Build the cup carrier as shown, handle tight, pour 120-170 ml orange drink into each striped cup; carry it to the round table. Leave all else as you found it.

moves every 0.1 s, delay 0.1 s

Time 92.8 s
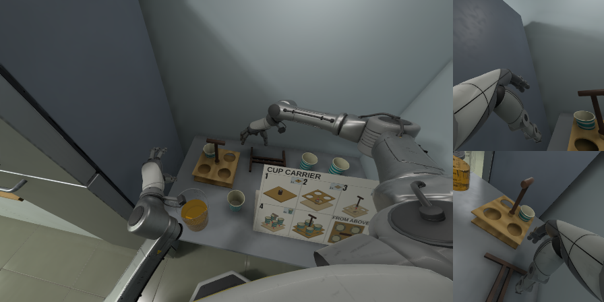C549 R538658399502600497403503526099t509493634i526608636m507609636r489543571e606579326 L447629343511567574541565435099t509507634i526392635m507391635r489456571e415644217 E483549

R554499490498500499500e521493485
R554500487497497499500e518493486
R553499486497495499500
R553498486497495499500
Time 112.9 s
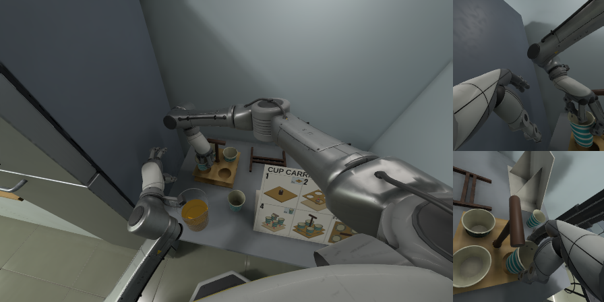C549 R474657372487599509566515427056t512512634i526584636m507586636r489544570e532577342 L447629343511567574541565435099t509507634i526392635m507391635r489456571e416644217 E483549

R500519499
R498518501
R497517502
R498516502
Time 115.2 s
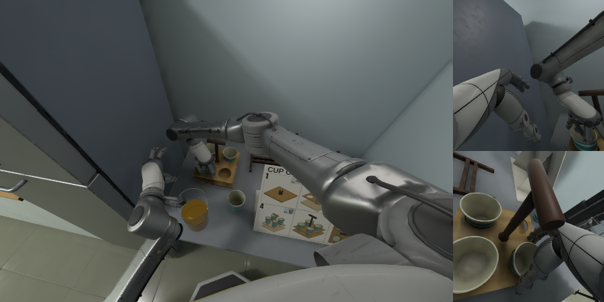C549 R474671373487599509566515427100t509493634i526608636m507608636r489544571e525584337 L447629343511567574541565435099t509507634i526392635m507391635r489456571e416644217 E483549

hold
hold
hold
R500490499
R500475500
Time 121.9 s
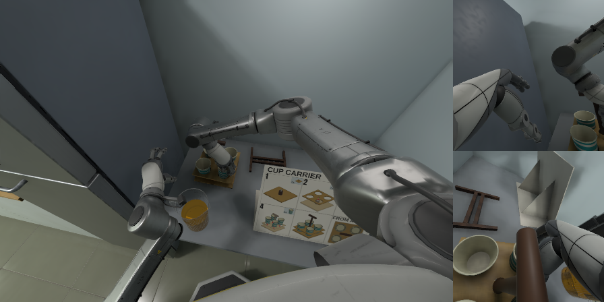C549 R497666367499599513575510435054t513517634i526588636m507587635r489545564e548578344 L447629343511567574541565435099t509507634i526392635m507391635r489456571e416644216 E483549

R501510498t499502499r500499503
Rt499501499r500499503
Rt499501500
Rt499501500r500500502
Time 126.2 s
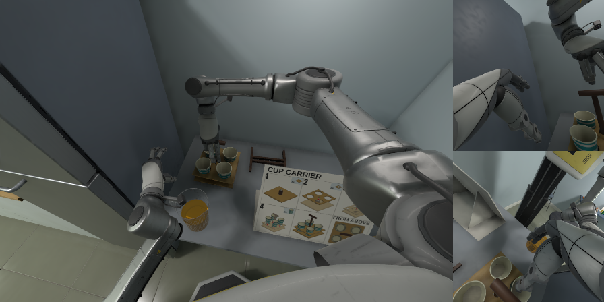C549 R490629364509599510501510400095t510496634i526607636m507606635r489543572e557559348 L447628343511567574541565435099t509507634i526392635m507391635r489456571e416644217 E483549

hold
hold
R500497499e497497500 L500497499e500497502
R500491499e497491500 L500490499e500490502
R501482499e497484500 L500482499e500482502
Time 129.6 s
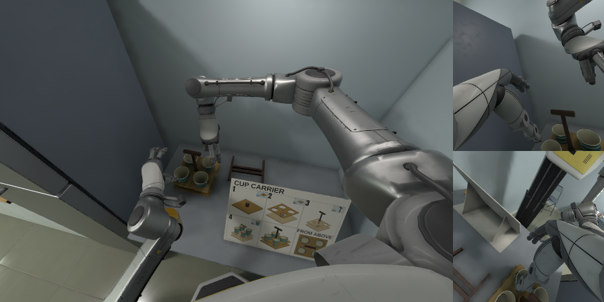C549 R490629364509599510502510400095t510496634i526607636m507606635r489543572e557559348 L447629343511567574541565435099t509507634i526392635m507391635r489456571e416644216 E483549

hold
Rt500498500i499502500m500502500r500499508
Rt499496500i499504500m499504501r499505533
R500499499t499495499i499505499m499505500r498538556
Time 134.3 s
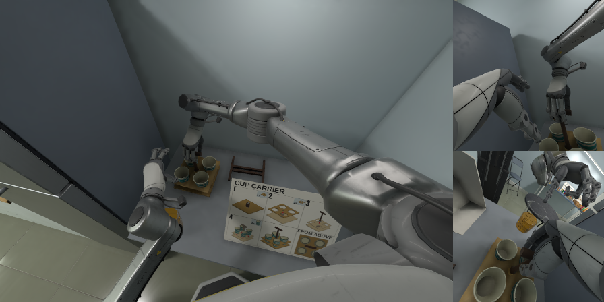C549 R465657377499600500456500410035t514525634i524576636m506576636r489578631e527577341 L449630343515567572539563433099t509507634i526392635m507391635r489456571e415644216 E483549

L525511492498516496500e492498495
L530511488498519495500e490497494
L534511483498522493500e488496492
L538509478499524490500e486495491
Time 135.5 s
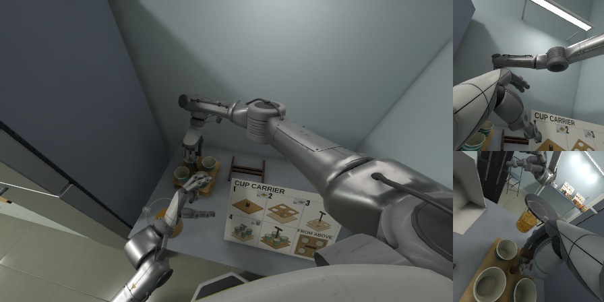C549 R465657377499600500456500410035t514525634i524576636m506576636r489578631e527577341 L487629310592524532512559421099t509507634i526392635m507391635r489456571e401638201 E483549

L481481479501496471500e474485496
L472488485498490472500e474484497
L465497490494486475500e475484498
L461507493490482479500e475484499
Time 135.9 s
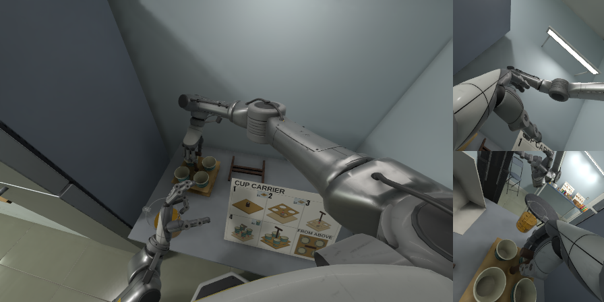C549 R465657377499600500456500410035t514525634i524576636m506576636r489578631e527577341 L474621302588482544547544424099t509507634i526392635m507391635r489456571e388630196 E483549

L459516495486480484500e476483502
L458523495483479488500e476481504
L458528493481479492500e476481506
L460532490480480497500e477481508
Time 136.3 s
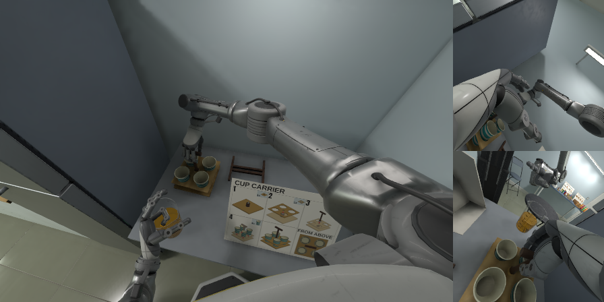C549 R465657377499600500456500410035t514525634i524576636m506576636r489578631e527577341 L457629302569479569572519434099t509507634i526392635m507391635r489456571e380624196 E483549

L463534487479481501500e479481509
L466532484479483503500e481482509
L470530481480485504500e483484507
L475526481482488505500e486487506
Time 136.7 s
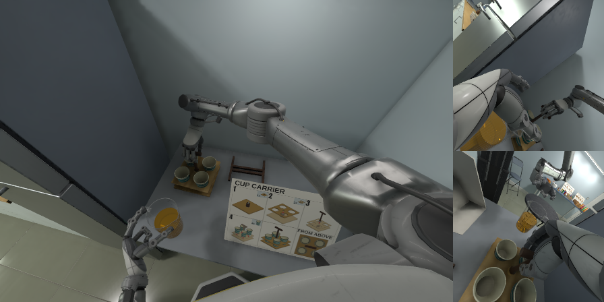C549 R465657377500600500456500410035t514525634i524576636m506576636r489578631e527577341 L440644297548504588588503452099t509507634i526392635m507391635r489456571e371616198 E483549

L479521482485490505500e489489506
L484515485488493504500e492491505
L490510490492495503500e494494504
L495505494495498502500
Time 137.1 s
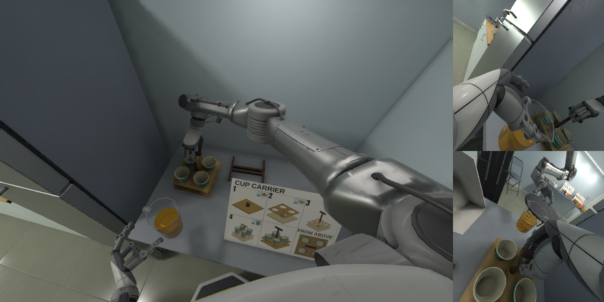C549 R465657377500600500456500410035t514525634i524576636m506576636r489578631e528577341 L431653290536524590593500463099t509507634i526392635m507391635r489456571e367611199 E483549

L499501498498499501500
hold
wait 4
L502499499
L503499500
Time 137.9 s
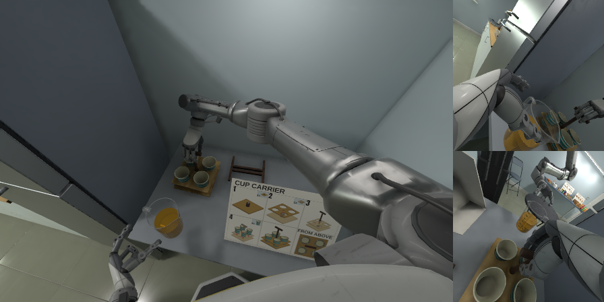C549 R465657377500600500456500410035t514525634i524576636m506576636r489578631e528577341 L430654289534527590594500465099t509507634i526392635m507391635r489456571e366610200 E483549

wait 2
L501499499
hold
Lt500503499i500495498m500499500r500500501
Lt498512496i500484493m500491496r499499512
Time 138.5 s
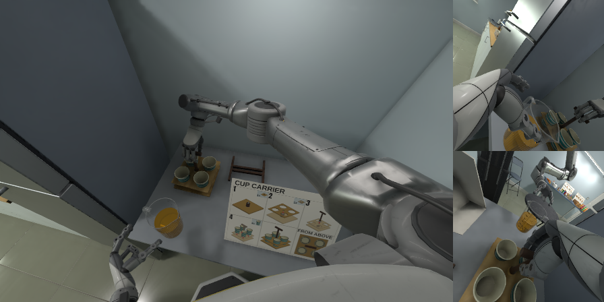C549 R465657377500600500456500410035t514525634i524576636m506576636r489578631e528577341 L430654289534527590594500465099t509507634i526392635m507391635r489456571e366610200 E483549

Lt497523490i499476486m500480489r498482537
Lt497528484i499473480m500473482r497437548
Lt498521486i499483486m500476482r499412529
Li500489489m500485488r501419500
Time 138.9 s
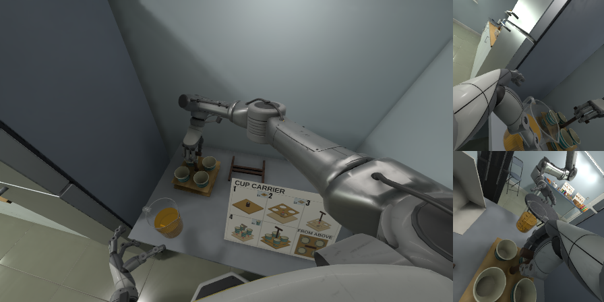C549 R465657377500600500456500410035t514525634i524576636m506576636r489578631e528577341 L430654289534527590594500465104t506532622i525365619m507368622r487422619e366610200 E483549

Lt500504495i500495495m500493494r502455486
Lr501483490
hold
Li500501501m500501501r500500501
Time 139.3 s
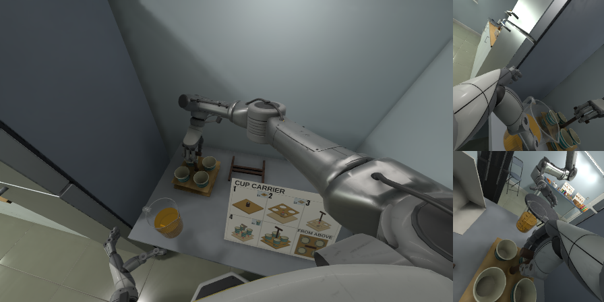C549 R465657377500600500456500410035t514525634i524576636m506576636r489578631e528577341 L430654289534527590594500465104t506539615i525358612m507358613r488358608e366610200 E483549

L502509500t500497502i500505505m500505505r500504505
L502521501t501493505i500508508m500508508r500508508
L502530501t501492508i500510509m500510509r500510509
L502535501t501488509i500511509m500511509r500511509
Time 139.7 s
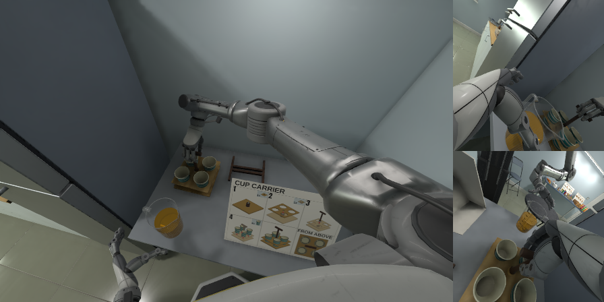C549 R465657377500600500456500410035t514525634i524576636m506576636r489578631e528577341 L430660290534527590594500465104t506535618i525363618m507363619r488363614e368612200 E483549

L503532501t501489507i500511509m500511509r500511509
L502526501t501489505i500511508m500511508r500511508e508510507
L502515500t501492504i500505504m500505504r500505504
Li500505503m500504502r500504503
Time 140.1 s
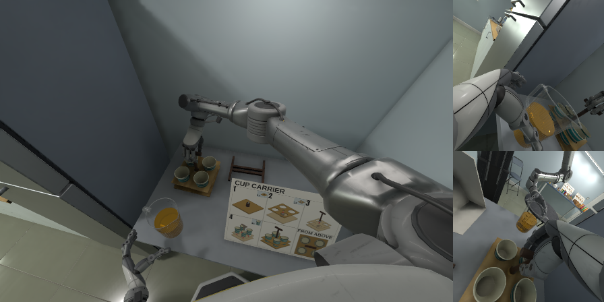C549 R465657377499600500456500410035t514525634i524576636m506576636r489578631e527577341 L431673291534526590594500465104t507522627i525377628m507377629r488376625e373618201 E483549

L501500499t500499500i500501500m500501500
Lt498506497i500505502m500503501
Lt499505498i500501501m500501501
Lt500499500
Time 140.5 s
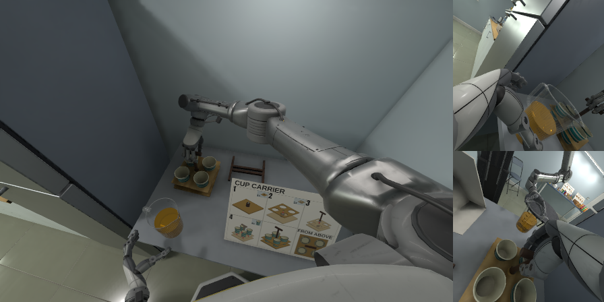C549 R465657377500600500456500410035t514525634i524576636m506576636r489578631e527577341 L431674291534527590594500465104t507521628i525381630m507379630r488379627e373619201 E483549

Lt500497500i500499500
hold
L504500507t500497501
L508502519t500499501
L511504528t500499501
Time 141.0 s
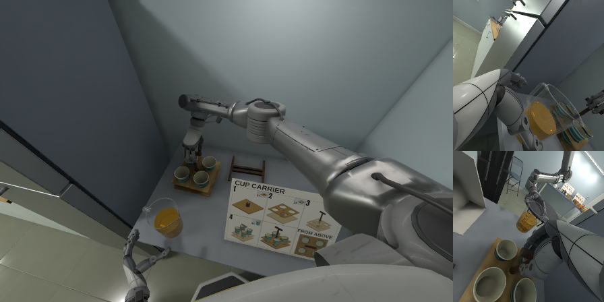C549 R465657377500600500456500410035t514525634i524576636m506576636r489578631e527577341 L431674292534527590594500465104t508519628i525380631m507379631r488379627e374619202 E483549

L511505530
L511505527
L510505523
L509505521e508507521
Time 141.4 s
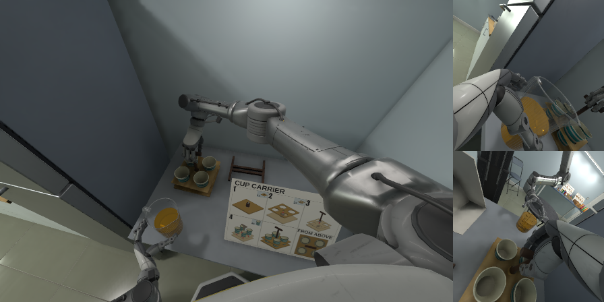C549 R465657377499600500456500410035t514525634i524576636m506576636r489578631e527577341 L435676304534527590594500465104t508518629i525380631m507379631r488379627e378624210 E483549

L509505520e507507521
L507504515
hold
hold
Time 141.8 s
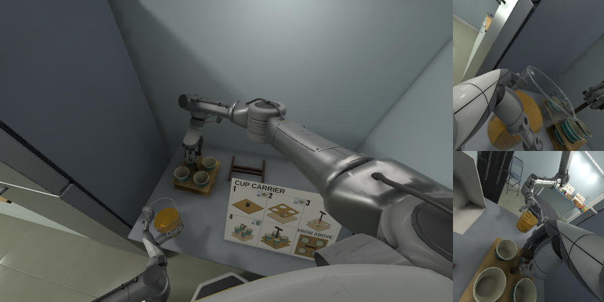C549 R465656377499600500456500410035t514525634i524576636m506576636r489578631e528577341 L439679313534527590594500465104t508518629i525380631m507379631r488379627e382627217 E483549

hold
hold
Ri500498500m500499500 Lt500499500i500501500m500501500r500501500
Rt501504500i500495500m500496500r500496500 Lt501495502i500504502m500504502r500505503
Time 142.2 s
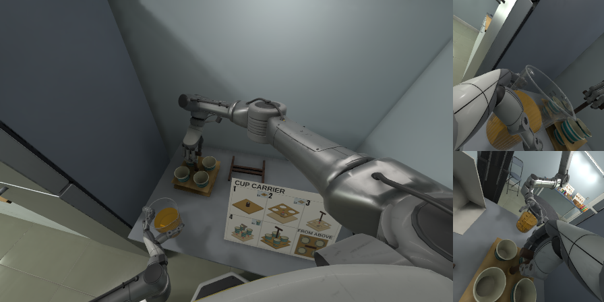C549 R465656377499600500456500410035t514525634i524576636m506576636r489578631e528577341 L439679313534527590594500465104t508518629i525380631m507379631r488379627e382627218 E483549

Rt501505500i500494500m500494500r500495500 Lt501494503i500505503m500505503r500506503
Ri500494500m500494500r500495500 Lt500496503m500505503r500505503
Rt501504501i500494500m500494500r500495500 Lt500497502i500499499m500505503r500506502
Ri500494500m500494500r500495500 Lt500499501m500505502r500505501
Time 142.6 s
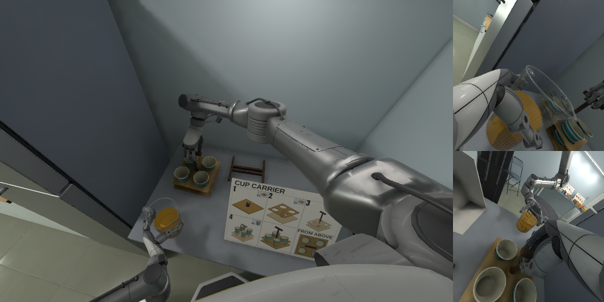C549 R465656377500600500456500410025t515529634i524571636m506571636r489573631e528577341 L439679312534527590594500465104t508514631i525382632m507384634r489384630e382627217 E483549

Rt501504500i500493500m500494500r500495500 L502499500t500500499m500505501r500505501
Rt501506500i500494500m500494500r500495500 Lm500505500r500501500
Rt501506500m500495500r500495500 Lt500496501m500499500
Rt501505500r500495500 Lt500479505i500509503m500504501r500503501
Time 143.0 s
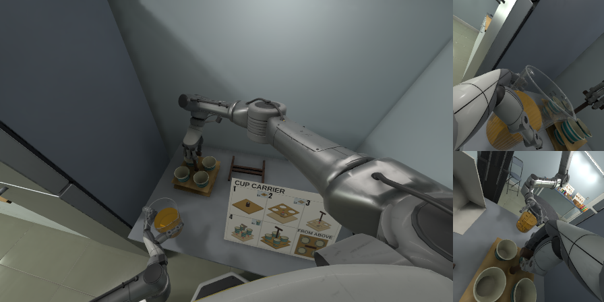C549 R465656377499600500456500410012t516535635i525562636m506564636r489566631e528577341 L439679313534527590594500465104t508515630i525381631m506389635r488388631e382627217 E483549

Rt500502499i500498499m500498499r500495500 Lt501462505i499518505m500509501r500505501
Rt500505498i500496498m500497498r500492500 Lt501453502i499523505m500514501r500508502
Rt501510497i499494498m500496498r500498499 Lt501455501i499520504m500515500
Rt501513496i499494498m500496498r500497499 Lt501456501r500509502
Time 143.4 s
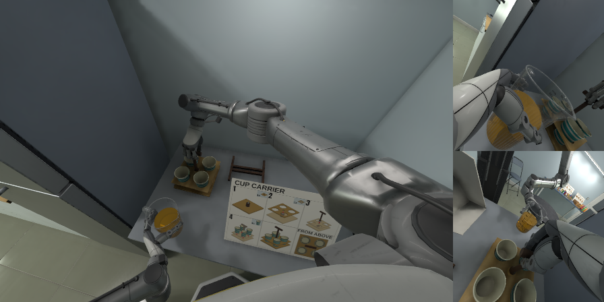C549 R465656377499600500456500410008t516537634i524559635m506562636r489563632e527577341 L439679313534527590594500465104t509508633i525386632m507389636r488388631e382627218 E483549

Rt502519493i499492497m500494497r500495498 Lt501457501
Rt502520492i499492497m499493497r500495498 Lt501456501m500515501
Rt501518493r500494498 Lt500456501
Rt501517494m499493497 Lt500456501
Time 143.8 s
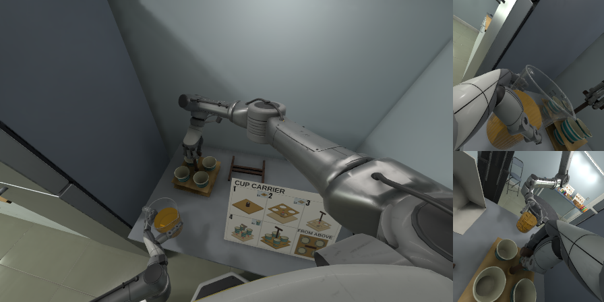C549 R465657377499600500457500410001t517541633i524554633m507562635r488563632e527577341 L439679312534527590594500465104t509508633i525386632m507389635r488388631e382627217 E483549

Rt501516494 Lt500456501
Rt500516494 Lt500456501
Rt500515495 Lt500456501
Rt500514496i499494498m500494498 Lt500456501
Rt500513496 Lt500456501
Rt500512496i499495498m500495498 L500495500500500501500t500456501
Rt499511496i499495498m500496498 L500488500t500456501
Rt499508497i499497498 L500480500t500457501r501509502
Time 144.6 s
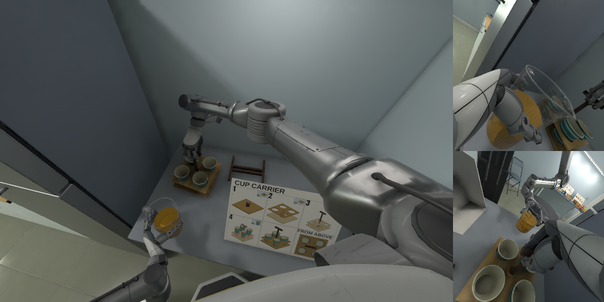C549 R465657377499600500456500410001t517540633i524555634m507561635r488562632e527577341 L439678312534527590594500465104t509508633i524386632m506388636r488388631e382627217 E483549

Rt499507498i499498499m500497499r501496498 L501476499t499457501
Rt499507498m500498499 L501479498t499457501
Rt499510497i500496499m500497499 L502487498t499457501i500519504
Rt499511496i500495498 L501495499t499457501
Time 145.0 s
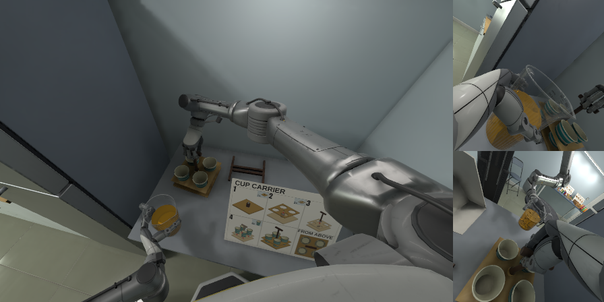C549 R465657377499600500456500410002t517539634i524555634m507561635r489561631e528577341 L439671312534528590594500465104t509508633i524386632m506388636r488388631e379625216 E483549

Rt499511497m499496499 Lt499457501
Rt498506498i499498499m499498499r500497499 Lt498457501
Rt498505499 Lt498457501
Rt498506498m500498499 Lt498457501
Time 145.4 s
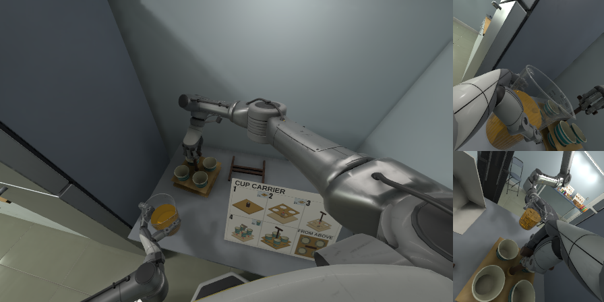C549 R465657377499600500456500410002t517540634i524554634m506561635r489561631e528577341 L439670312534527590594500465104t509508633i524386632m506388636r488388631e379625216 E483549

R503497497t499507498i500497499 Lt498457501
Rt499509497m500497499 Lt498457501i501518504
Rt498506499i500498500m500498500 Lt498457501
Rt498505499 Lt497457501
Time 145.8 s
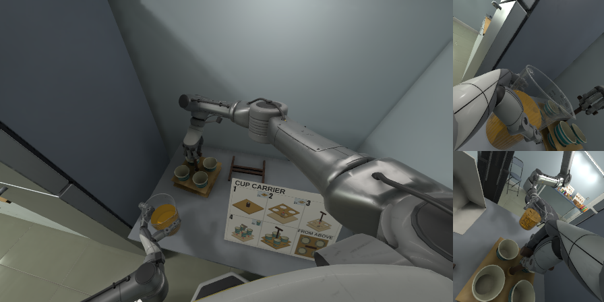C549 R466657377500600500456500410002t517539634i524555634m507561635r489561631e529577341 L439670312534527590594500465104t509508633i524386632m506388636r488388631e379625216 E483549

Rt498505499 Lt497457501
R502497498t499504499i499498499m500499500r500498499 L500497501500499501500t497457501
Rt499503499i500499499r500499499 L495495511500496503500t497457501
Rt499502499i500500499m500500499 L490493522500492505500t497457501e507504519
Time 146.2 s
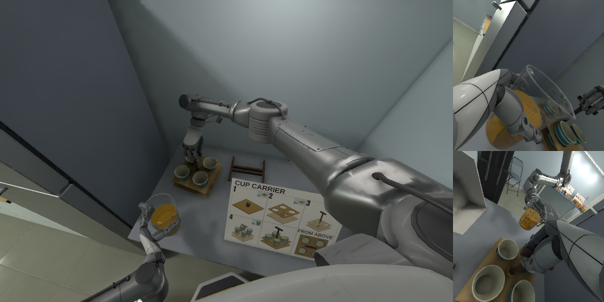C549 R466656377499600500456500410004t517538634i524556635m507561636r489561631e529577341 L439670313533527590594501465104t509508633i525386632m506388636r488388631e379625217 E483549

Rt499502499 L487492529500489506500t497457501e511506524
Rt499502499r500499500 L487492530500489506500t497457501e513507525
Rt499503499 L487492530500489506500t497457501e514507525
Rt500507498i499497499m499497499 L486492530500488507500t496457501e515507526
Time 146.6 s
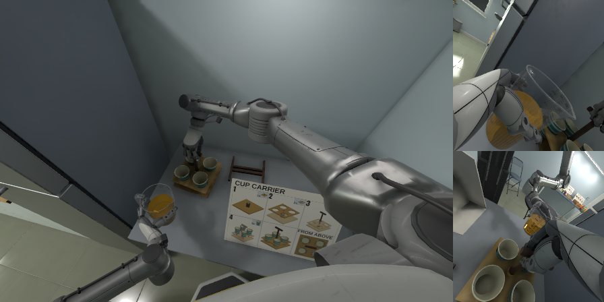C550 R466657377499600500456500410005t517538634i524556634m507561635r489562631e529577341 L433669324518529594597508478104t509508633i525386632m506388636r488388631e383627224 E483549

Rt500509497i499495498r500498499 L487493530500489508500t496457501e517507527
Rt500509497r500497499 L488494530500489508500t496457501e517505528
Rt500509497i499495498m500497499 L488494530500490508500t496457501e518504529
Rt500511497i499494498m500496499 L489495529500490509500t496457501e518503529
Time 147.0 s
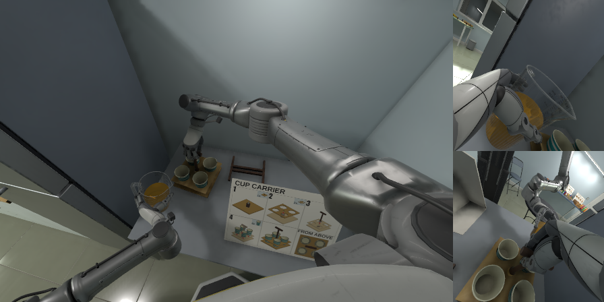C550 R466657377499600500456500410003t517539634i524555634m506561635r488562631e529577341 L426667338500530596598518495104t509508633i525386632m506388636r488388631e390630235 E483549

Rt500513496i499493498m500495498r501497499 L489496529500490509500t496457501e520502530
Rt500514495i499493497 L489496529499490509500t496457501e521501531
Rt500513496 L489497529499491509500t496457501m501516501e522499532
Rt499510497i499495498m500497499r500497499 L490497528499491509500t496457501e522498532
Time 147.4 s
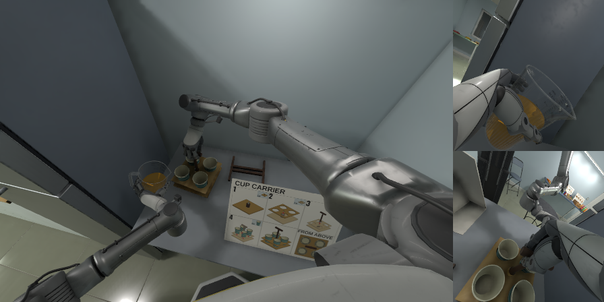C550 R466657377499600500456500410002t517540634i524555634m506560635r489562631e529577341 L419666351482528594595530509104t509508633i525386632m506388636r488388631e398631246 E483549

Rt499509497 L491496525499492508500t495458501e522497530
Rt499509497 L494496518499494507500t495458501e518497524
Rt499508498i499495498 L497496509t495458501e511498516
Rt499505499i499497499m500498500 L500497501500499502500t495458501
